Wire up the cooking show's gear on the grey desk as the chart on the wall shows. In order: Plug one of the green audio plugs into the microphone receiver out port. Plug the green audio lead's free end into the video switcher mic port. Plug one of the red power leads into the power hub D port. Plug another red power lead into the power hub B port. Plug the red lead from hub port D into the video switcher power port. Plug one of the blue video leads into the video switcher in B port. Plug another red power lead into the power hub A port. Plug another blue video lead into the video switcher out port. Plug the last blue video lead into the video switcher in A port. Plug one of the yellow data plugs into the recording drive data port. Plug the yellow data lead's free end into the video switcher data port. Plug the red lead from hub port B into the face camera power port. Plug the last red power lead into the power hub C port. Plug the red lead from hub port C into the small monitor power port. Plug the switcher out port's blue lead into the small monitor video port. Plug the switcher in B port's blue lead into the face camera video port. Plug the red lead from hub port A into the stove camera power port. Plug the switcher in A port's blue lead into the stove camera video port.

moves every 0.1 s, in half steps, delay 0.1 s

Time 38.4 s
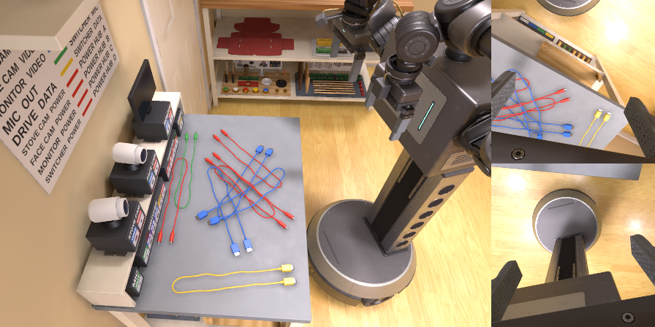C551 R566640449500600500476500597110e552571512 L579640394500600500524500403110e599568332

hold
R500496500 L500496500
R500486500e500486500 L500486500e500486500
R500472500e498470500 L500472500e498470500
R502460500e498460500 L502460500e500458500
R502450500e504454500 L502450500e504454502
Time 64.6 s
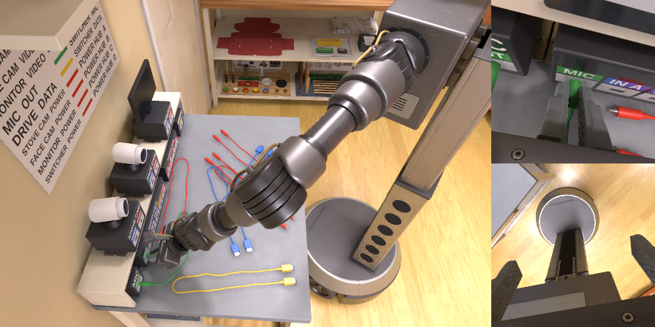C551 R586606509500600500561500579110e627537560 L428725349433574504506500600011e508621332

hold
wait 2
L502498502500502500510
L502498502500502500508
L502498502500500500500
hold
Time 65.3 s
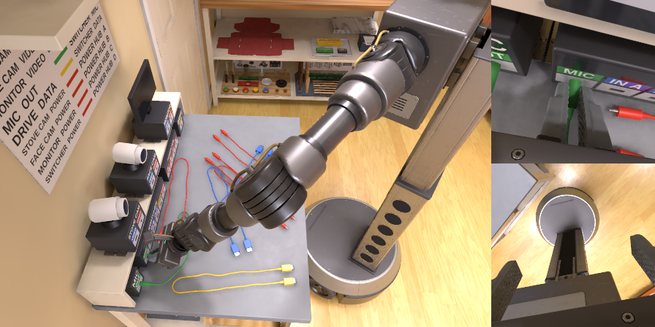C551 R586606509500600500561500579110e627537560 L428725349433574505507500600016e508621332

L508492501
L517482507
L526472522500500500492
L534466548
L536464576
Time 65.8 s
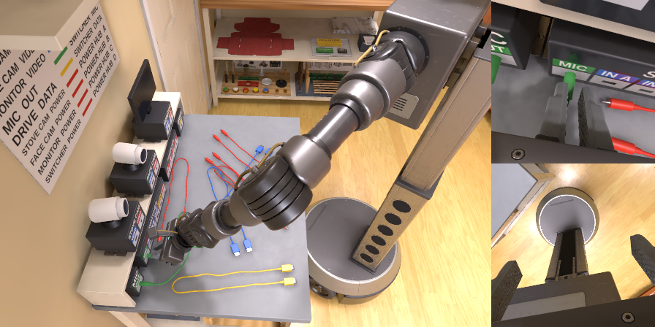C551 R586606509500600500561500579110e627537560 L432722351433574504507500600011e510618330

L534470600
L526478612
L521486619
L517490619500500498500
L515494617
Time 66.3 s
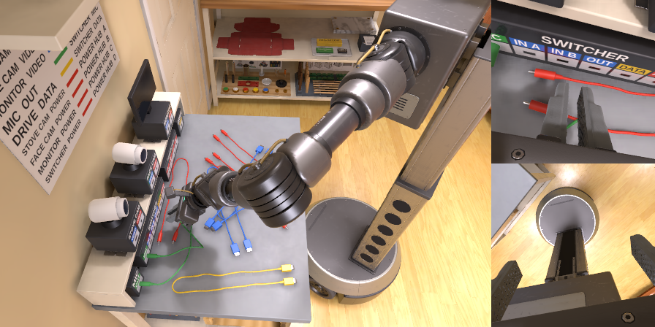C551 R587606509500600500561500579110e627537560 L439714374433574504507500600011e508617331

L513496619e450532560
L511500622500502498500e445532574
L507504622e444534586
L507508620
L505510618
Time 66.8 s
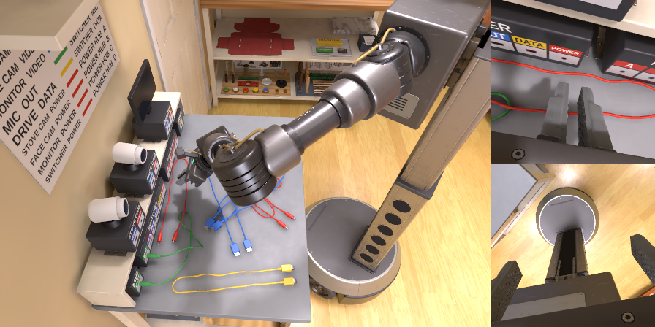C551 R586606509500600500561500579110e627537560 L443713406434575505508500600011e495626349

L503514614
L502520606
L501524588
L499526564500500498500
L497524536
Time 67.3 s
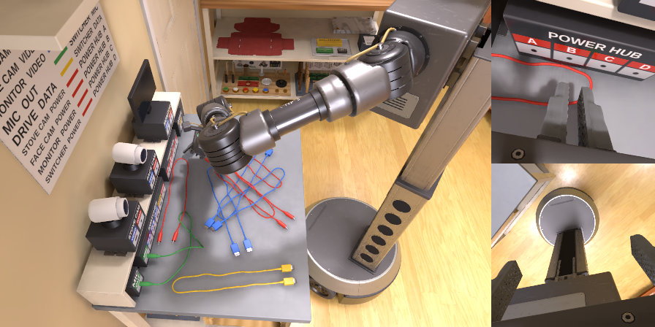C551 R586606509500600500561500579110e627537560 L444718439434575505507500600011e486637376

L497518516
hold
L502502500
hold
hold
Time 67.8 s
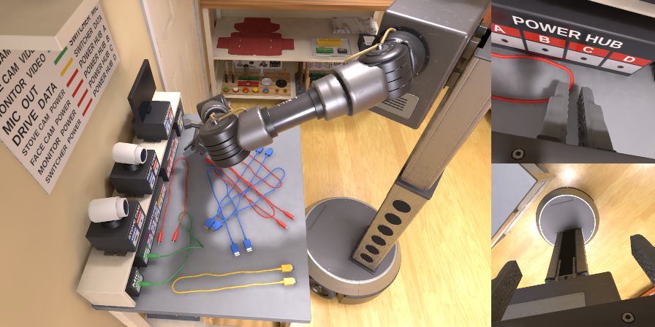C551 R586606509500600500561500579110e627537560 L443722444435576505507500600011e485640381

L486512499
L474524500
L474526500
L478520502
L486516501
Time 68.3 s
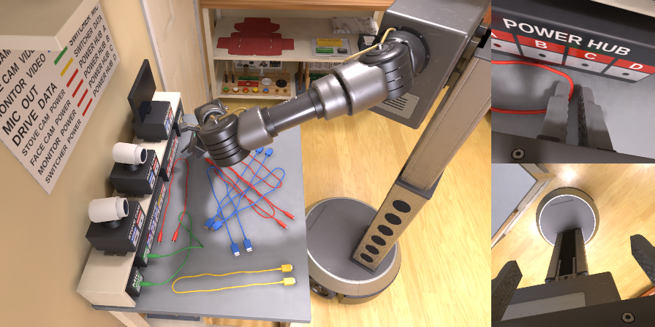C551 R586606509500600500561500579110e627537560 L439726444435576505507500600011e486641382

L492512501
L498508500
L500504500
L500504500
hold
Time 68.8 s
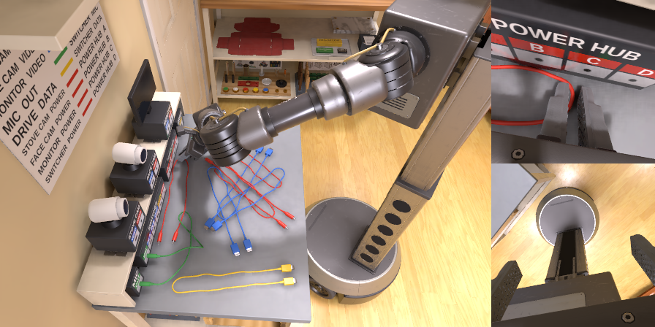C551 R586606509500600500561500579110e627537560 L437729444435576505507500600011e486642383

hold
hold
L500500500500500500489
hold
hold
hold
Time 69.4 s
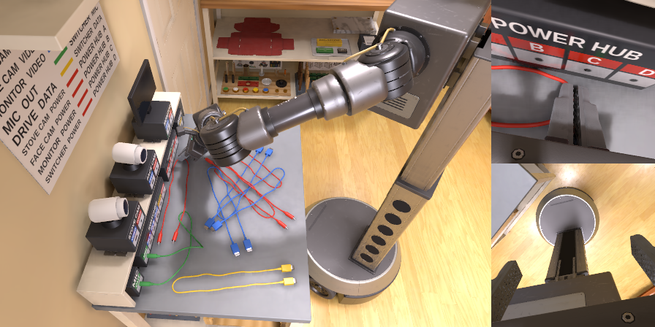C551 R586606509500600500561500579110e627537560 L437730444435576505508500600003e486642384

L504494502
L512486503
L523474506e496490500
L533462510e494486500
L543452515
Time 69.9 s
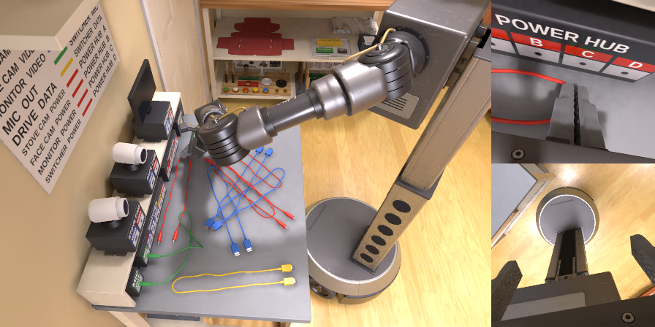C551 R586606509500600500561500579110e627537560 L440726445435575505508500600002e485641383

L554446524
L559446532
L559448540e489494571
L554456548e478458602
L548464551e473416626
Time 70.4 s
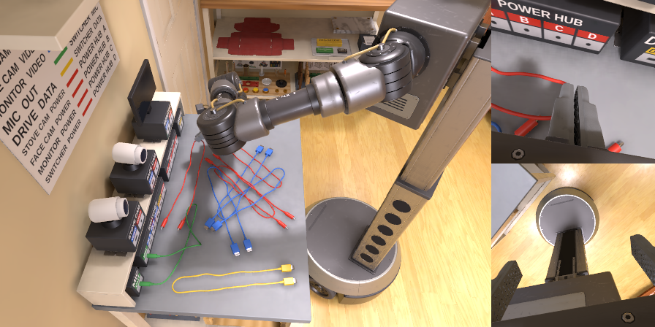C551 R586606509500600500561500579110e627537560 L456712453435575506508499600002e484640391

L542468547e482398630
L533472544e496416613
L529478540e507440592
L520486531e509462566
L512492521e507476542
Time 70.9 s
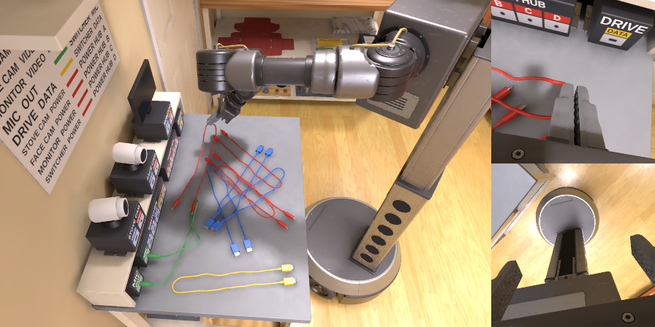C551 R587606510500600500561500579110e627537560 L465705465434575505508500600002e481619420

L505496510
L502498504
hold
hold
L497494508e503484512
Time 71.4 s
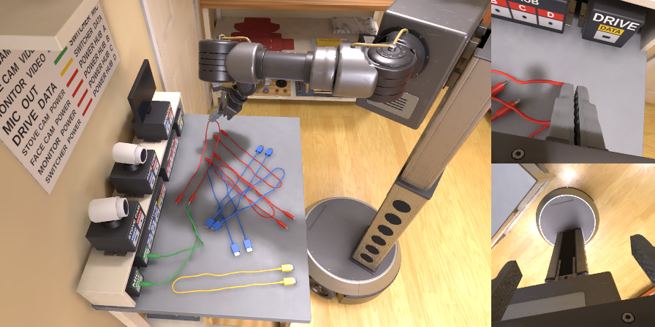C551 R586606509500600500561500579110e627537560 L466704467435576505507500600002e482616425

L490488521e506468524
L481484538e509458533
L472488548e509468533
L458506551e505502518
L447528546e503528508
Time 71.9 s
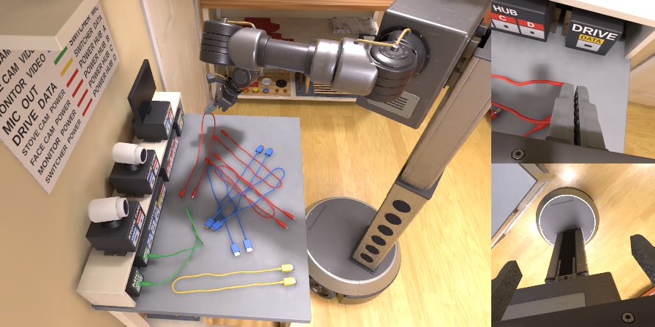C551 R587606509500600500561500579110e627537560 L461702476435575505507500600002e484609432

L445546538e505540508
L448560530e507544512
L460570523
L471574520
L483568513e515560511
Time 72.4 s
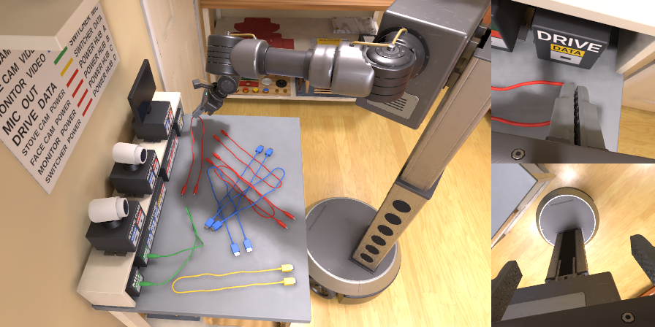C551 R586606509500600500561500579110e627537560 L449715485435576504507500600002e486620436

L492558507e512560499
L498544502
L498528498500500502519
L500514500
L502504500500500500500
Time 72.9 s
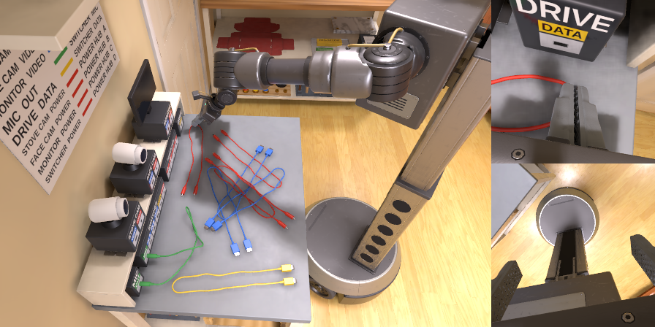C551 R586606509500600500561500579110e627537560 L446729487434575504507500600002e489632438

hold
hold
hold
hold
hold
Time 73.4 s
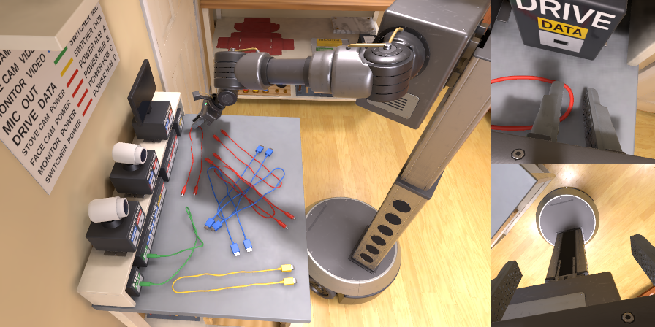C551 R586606509500600500561500579110e627537560 L446729487434575505507500600021e489633438

hold
L504482496
L507462487500498500503
L510448467500490500500
L510442445500478500500
L508450421500466500500
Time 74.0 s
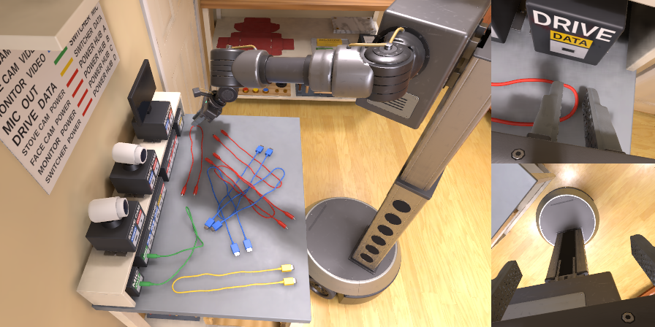C551 R586606509500600500561500579110e627537560 L447722483434575503504500600024e487628434

L505460403500456500500e488480477
L502474398500450500500e493476492
L500484398498446500500e496466506
L500492398498446500500e499466510
L498496398498444500500e498472504
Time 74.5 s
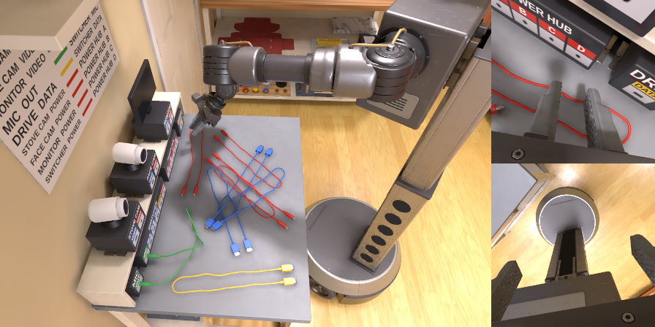C551 R586606509500600500561500579110e627537560 L449713459438576478465499594024e484621429

L498502396498444498500e498480498
L498508394500444498500e495492486
L496514396500448500500
L496522396500452500500
L495526408500460500500
